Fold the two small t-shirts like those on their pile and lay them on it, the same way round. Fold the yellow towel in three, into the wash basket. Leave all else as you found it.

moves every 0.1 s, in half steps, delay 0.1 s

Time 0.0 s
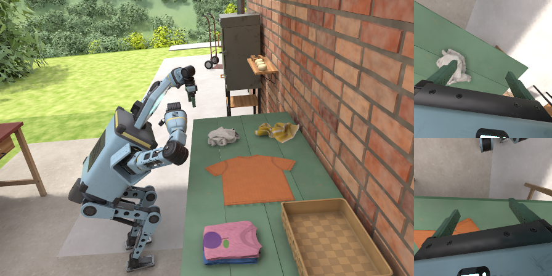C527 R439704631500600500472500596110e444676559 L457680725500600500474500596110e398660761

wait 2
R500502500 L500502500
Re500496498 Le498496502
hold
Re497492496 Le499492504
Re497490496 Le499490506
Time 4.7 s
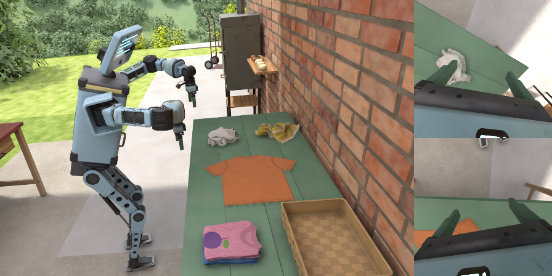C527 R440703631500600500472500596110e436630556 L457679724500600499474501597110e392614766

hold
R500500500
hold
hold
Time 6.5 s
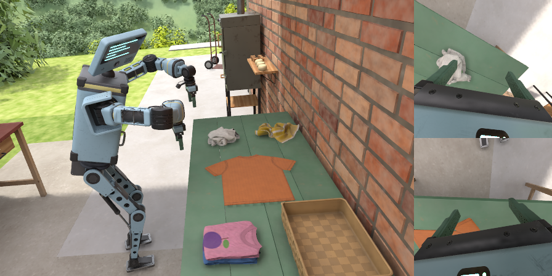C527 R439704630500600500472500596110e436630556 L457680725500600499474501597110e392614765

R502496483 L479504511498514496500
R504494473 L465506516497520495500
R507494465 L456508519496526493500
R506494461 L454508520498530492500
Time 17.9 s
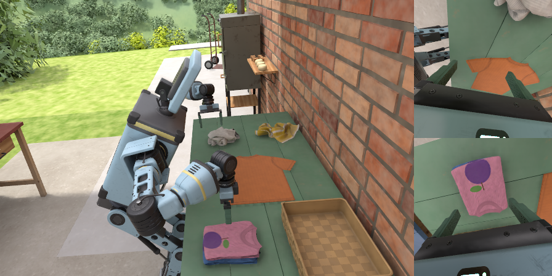C527 R498695471499600500497500600110e435656429 L487692658504593463599500511110e421658721

hold
hold
hold
hold
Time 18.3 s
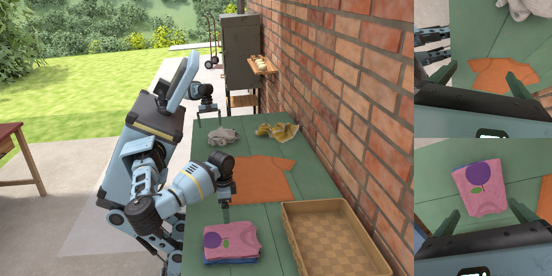C527 R497695471500600500497500600110e434656429 L486692658504593463599500511110e421658721

hold
E500502
E500510
E500519
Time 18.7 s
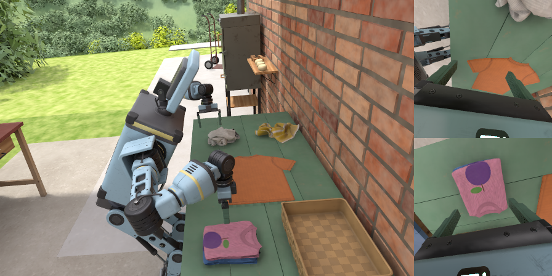C527 R497695471500600500497500600110e434656429 L486692658504593463599500511110e421658721

E500520
hold
hold
hold
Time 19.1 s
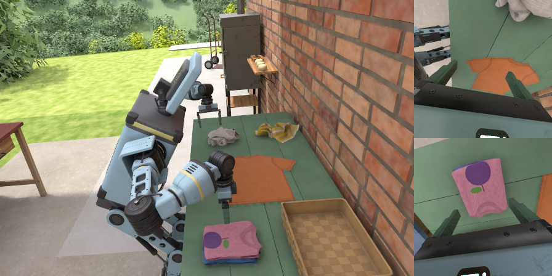C527 R497695471500600500497500600110e434656429 L486692658504593463599500511110e421658721

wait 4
E500510
E500532
E500557
E500567
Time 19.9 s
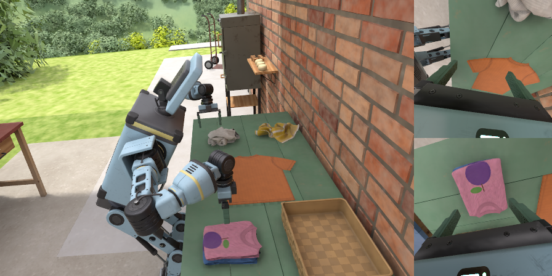C527 R497695471500600500497500600110e434656429 L486692658504593463599500511110e421658721

E500555
hold
hold
hold
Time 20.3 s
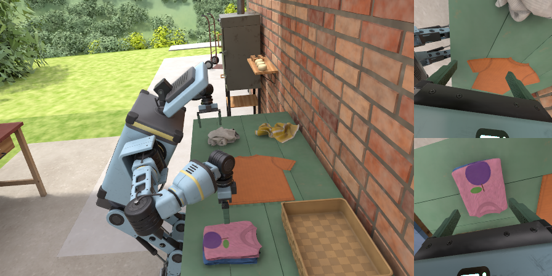C527 R497695471500600500497500600110e434656429 L486692658504593463599500511110e421658721

hold
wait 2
R500500502500502500497 L500500498500500500497
R502500514500506500500 L504502494502500500500
R506502530500512500492 L508506488504500500495
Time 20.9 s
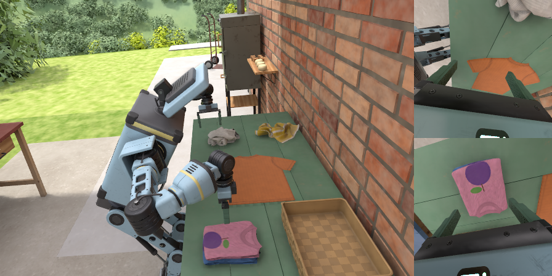C527 R497695471500600500498500600110e434656429 L486692658504593463599500511110e421658721

R509504548500520500500 L512512480504502500500
R511506560500528500495 L516516474506502500495
R511508564500530500500 L516518470506502502500
R509510562500530500494 L514518470506502502494
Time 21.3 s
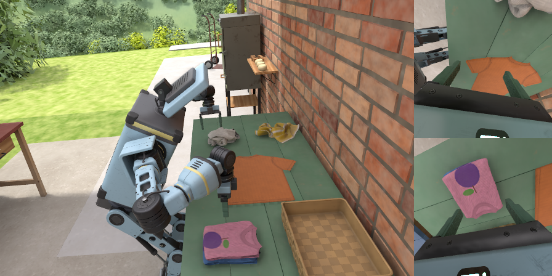C527 R498695480500600499512501599097e442655430 L488694654504594466600499510097e427657721

R509512560502530500500 L510518472508502500500
R509514558502530500495 L508520472508502500495
R507516556500530500500 L508520470506500500500
R507518554500530498495e548494521 L508522470506500500495
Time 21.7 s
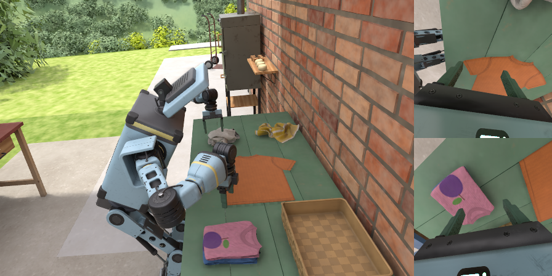C527 R500698493499600500534500594086e453654434 L490698648502596471600500508086e436655720

R507518552502530498500e544492523 L506522470506502500500
R507518550502530500494e542494521 L506522470506502500494
R505522550500530500500 L504524470508502500500
R505522548500530500495 L502526470508502500495
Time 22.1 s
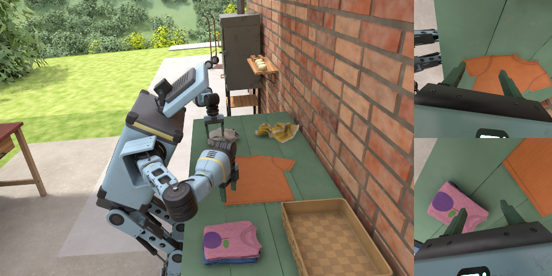C527 R502702505500600500554500584075e463653438 L492703641502597476600500507075e446655717

R505522546502530500500 L502524470506502500500
R505522542502530500495 L502524470506502500494
R504524540500530500500 L502526470506502502500e544494481
R502526538500530500494 L502526470506502502495
